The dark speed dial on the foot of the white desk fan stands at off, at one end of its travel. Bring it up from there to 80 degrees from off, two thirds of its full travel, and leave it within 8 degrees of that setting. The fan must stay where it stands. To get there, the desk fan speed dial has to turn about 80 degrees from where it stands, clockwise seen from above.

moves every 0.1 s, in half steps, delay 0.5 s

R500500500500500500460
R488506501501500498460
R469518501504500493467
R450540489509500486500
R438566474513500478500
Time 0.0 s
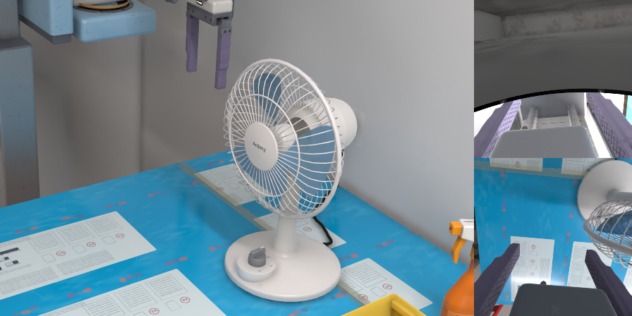C526 R494618574500600500558500419080e459510621 L486628726500600500558500419080e431516726

R450588452516500473500
R474600434518500471500
R505600419518500471500
R528598413516500472500
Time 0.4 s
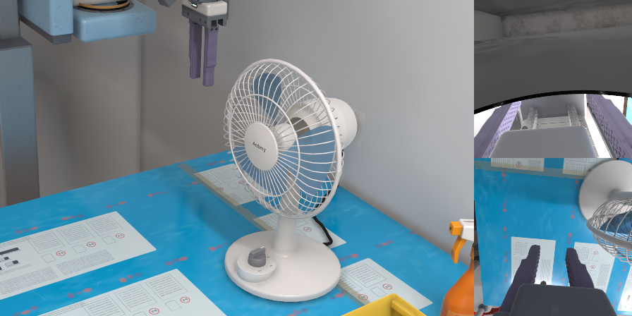C526 R492620574502600501558500419030e458510621 L487628726500600500558500419080e431516726

R545592413516500473500
R558588414514500474500
R568586416515502476500
R575586420515502476500
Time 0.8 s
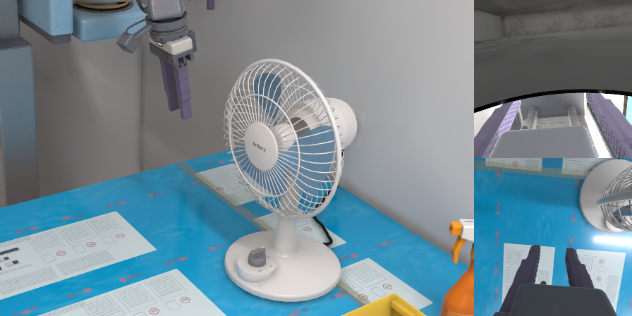C526 R484634566517598511558499418030e455516607 L486628726500600500558500419080e431516726

R583584427514502474500
R588584431516500472500
R588578446516500472500
R583570461516500472500
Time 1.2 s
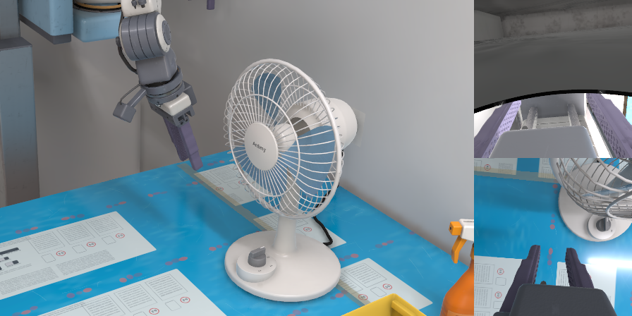C526 R494652549534591522558498418030e458540583 L486628726500600500558500419080e431516726

R569556479513502476500
R554542493511502479500
R535526502507502486500
hold
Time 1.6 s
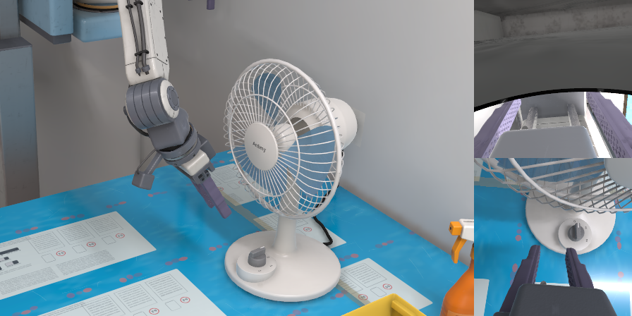C526 R506665538546584529557498418030e460561574 L486628726500600500558500419080e431516726

hold
hold
R502502501
R510510506
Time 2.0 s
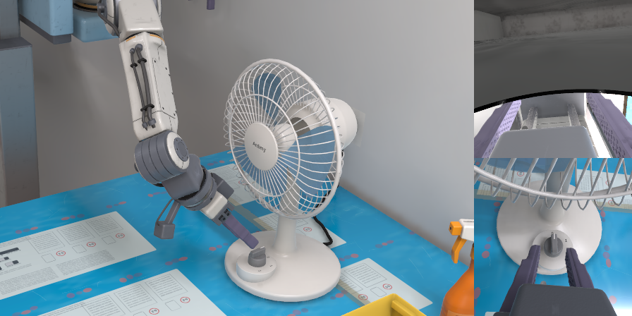C526 R518675535558573536556497417030e462591572 L487628726500600500558500419080e431516726

R517520512502498500500
R522528515
R522530515
R517522512
R513516509
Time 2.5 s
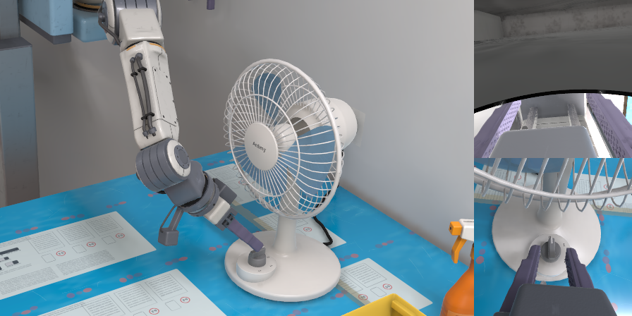C526 R519676535558573536556496417030e462591572 L487628726500600500558500419080e431516726

R507508504
hold
hold
R500500500
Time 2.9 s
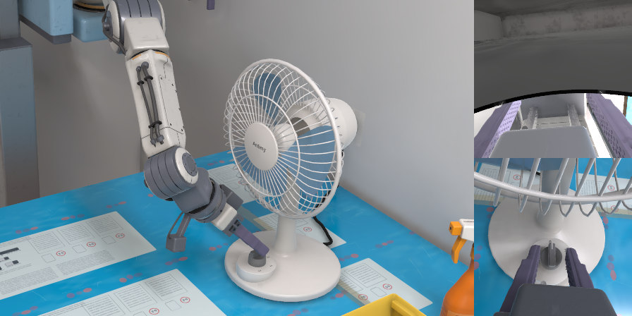C526 R522680537558572537557497418030e464596573 L487628726500600500558500419080e431516726

hold
R500500500500500500470
hold
hold
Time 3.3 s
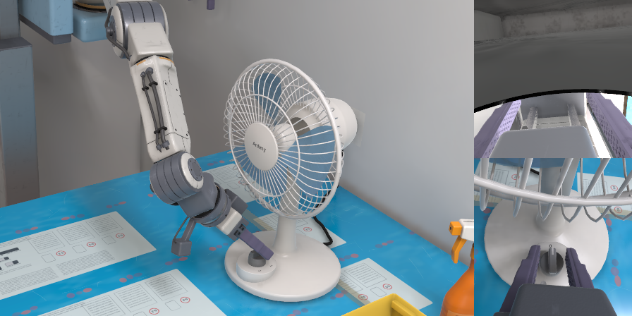C526 R524682538558572537557497418030e465598574 L487628726500600500558500419080e431516726

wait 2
R500500500500508498500
R500500500501516496500
R501500498504528493500
R501500498506536492500
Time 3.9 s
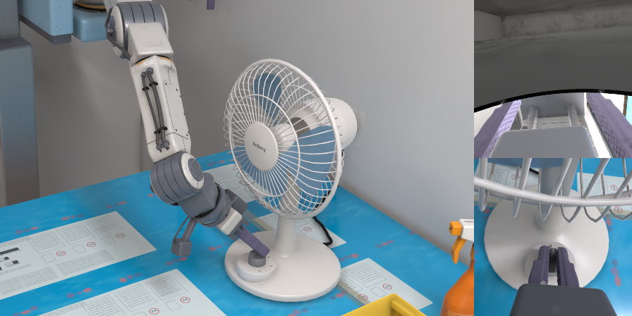C526 R524682538558572537557497418009e465598574 L487628726500600500558500419080e431516726

R501500498508542492500
R501500498508544492500
R501500498508544490500
R501498498508544490500
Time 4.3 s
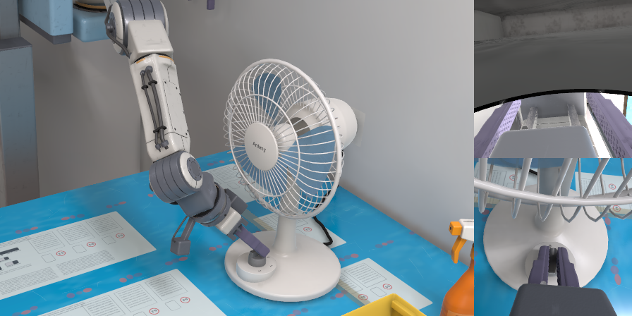C526 R524682538560572535553497415009e465595573 L486628726500600500558500419080e431516726

R501498498508544490500
R501498498510544489500
R501498498511544487500
R501498498511544487500
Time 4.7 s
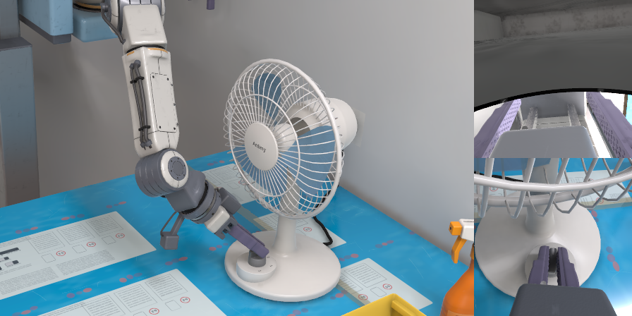C526 R524682538570568523532499405009e463586572 L486628726500600500558500419080e431516726

R501498498511544487500
R500498498511544487500
R500498498511544487500
R500498500511542485500
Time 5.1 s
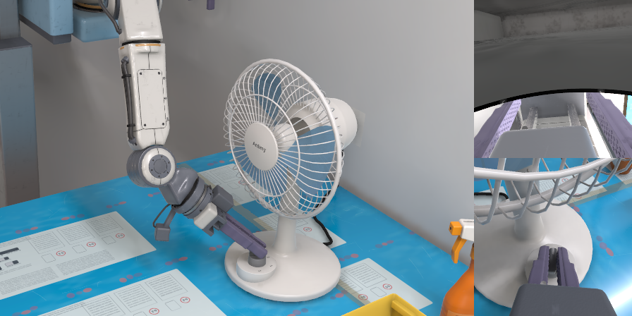C526 R524682537577563506506501400009e462580572 L486628726500600500558500419080e431516726

R500498500511542485500
R500498500510542483500
R500498500510542483500
R498498500508542484500
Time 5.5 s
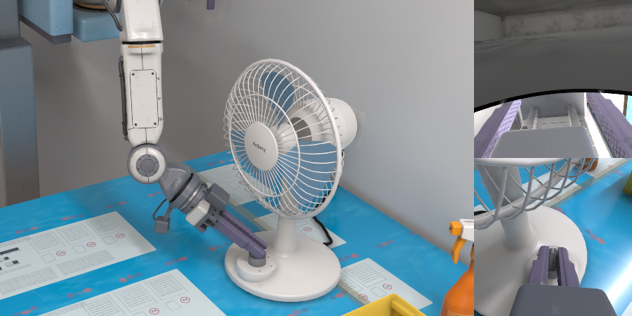C526 R524682536581557485477507403009e464577572 L487628726500600500558500419080e431516726

R498498500507536486500
R498498500505526488500
R500498502504514491500
R500498502504506493500
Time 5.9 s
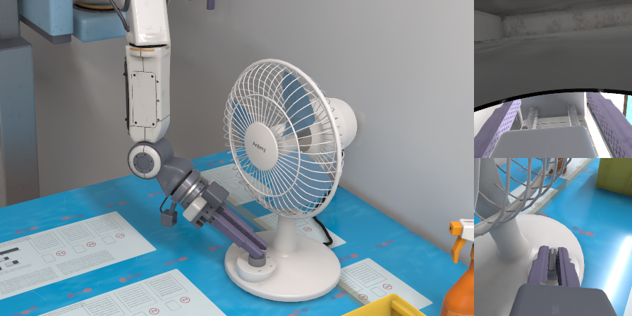C526 R524681536579552468456513411010e466577573 L487628726500600500558500419080e431516726

hold
hold
hold
R500500500500500500500
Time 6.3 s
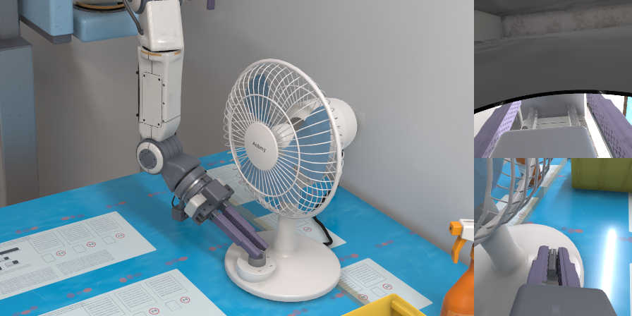C526 R523681535574548452439519423010e472578575 L487628726500600500558500419080e431516726

hold
hold
hold
R500500500500500500500
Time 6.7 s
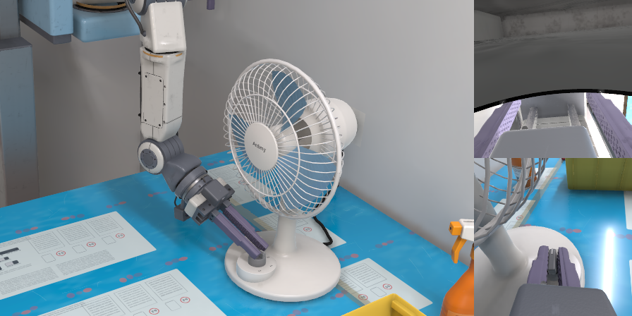C526 R523681535574546451437521426010e472579575 L487628726500600500558500419080e431516726

hold
hold
hold
R500500500500500500520
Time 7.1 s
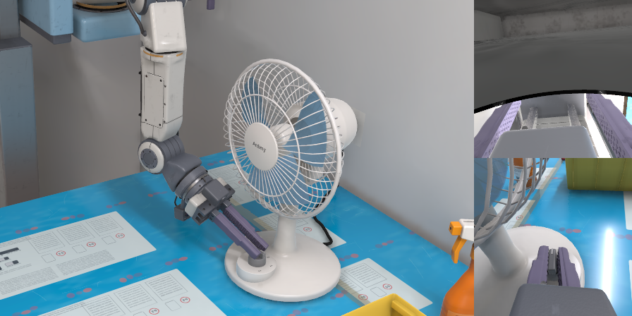C526 R523681535573547450437521426010e472579576 L487628726500600500558500419080e431516726

hold
hold
hold
hold
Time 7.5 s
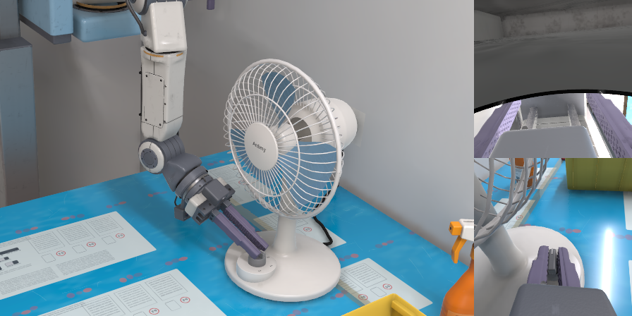C526 R523681535573547450436520425010e472579576 L487628726500600500558500419080e431516726

hold
R498498500501500498500
R488490509503498497500
R472480521503496497500
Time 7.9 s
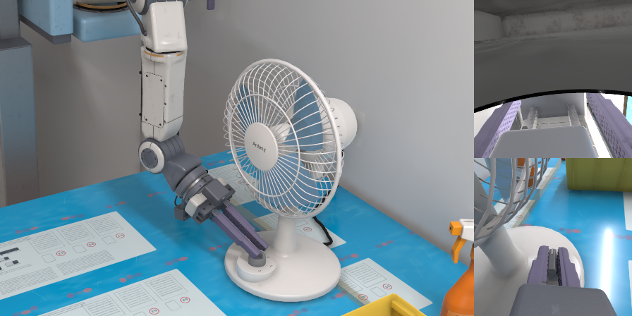C526 R523681535573547450436520425010e473579576 L487628726500600500558500419080e431516726

R450468533501492498500
R435458538500488498500
R432460535500484500500
R444466526500484500500
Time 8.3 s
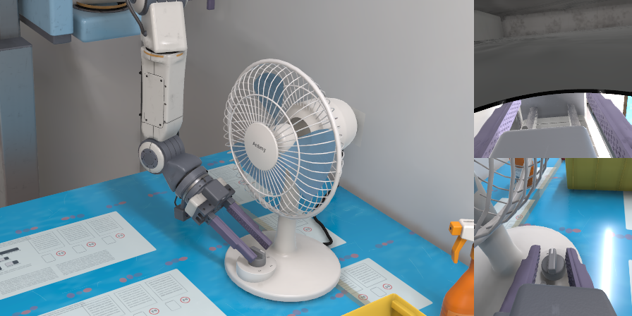C526 R523681535573547450436520426030e472579576 L487628726500600500558500419080e431516726

R467480516500488500500
hold
hold
hold
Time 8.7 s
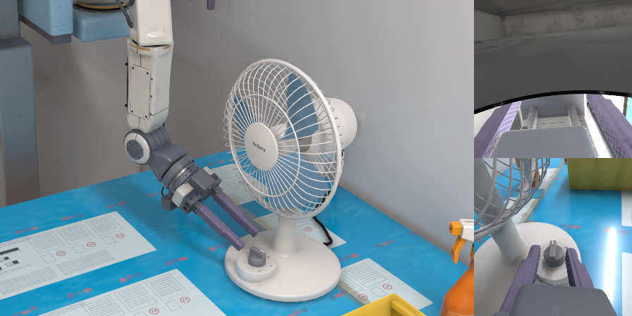C526 R516677540576546454439522424030e466574574 L487628726500600500558500419080e431516726

hold
hold
hold
hold
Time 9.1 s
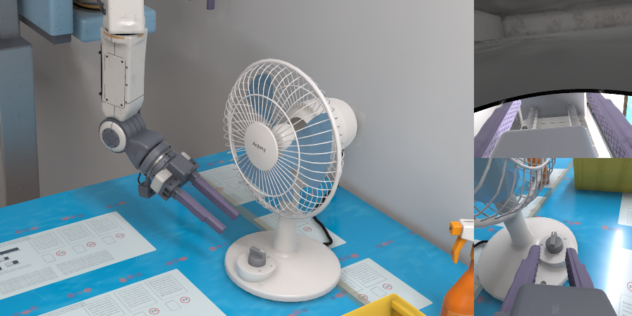C526 R509672543579546459445522419030e458570572 L486628726500600500558500419080e431516726

hold
hold
hold
hold
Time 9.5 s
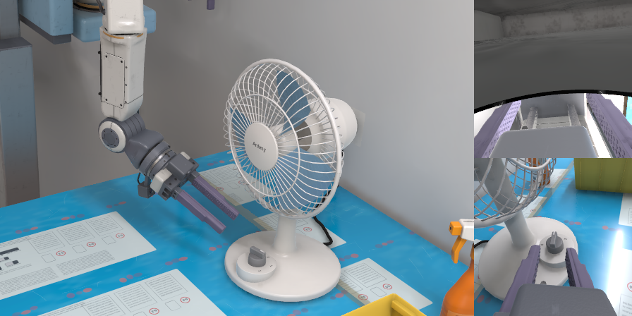C526 R509672543579546459445522419030e458570572 L487628726500600500558500419080e431516726

hold
hold
hold
hold
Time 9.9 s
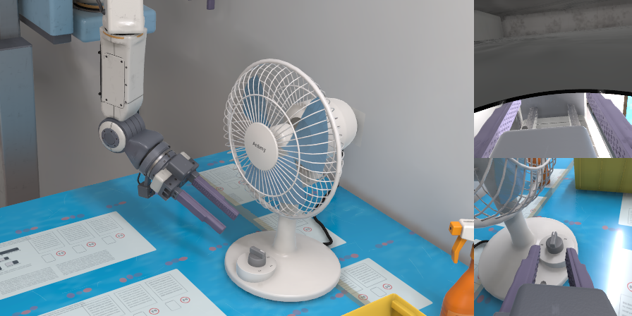C526 R509672543579546459445522419030e458570572 L486628726500600500558500419080e431516726

hold
hold
hold
hold
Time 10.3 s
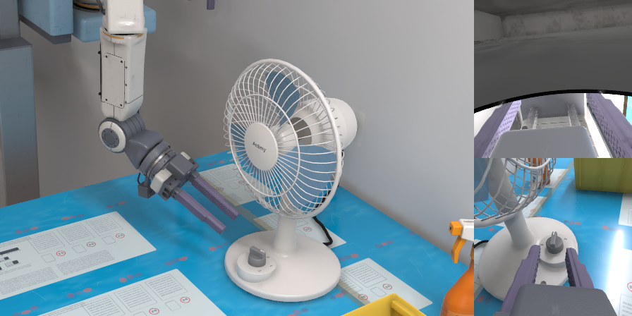C526 R509672543579546459445522419030e458570572 L487628726500600500558500419080e431516726

hold
hold
hold
hold
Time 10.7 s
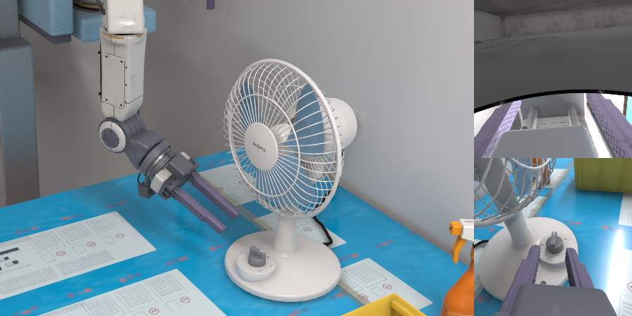C526 R509672543579546459445522419030e458570572 L487628726500600500558500419080e431516726

hold
hold
hold
hold
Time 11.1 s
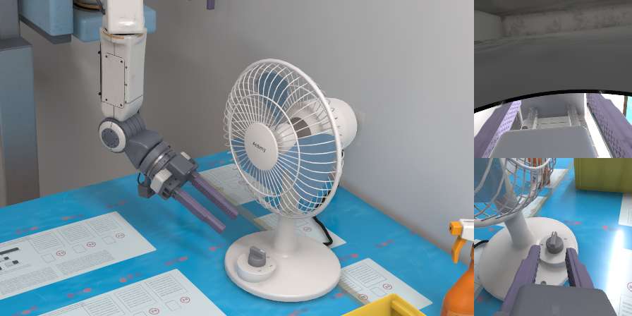C526 R509672543579546459445522419030e458570572 L487628726500600500558500419080e431516726

done
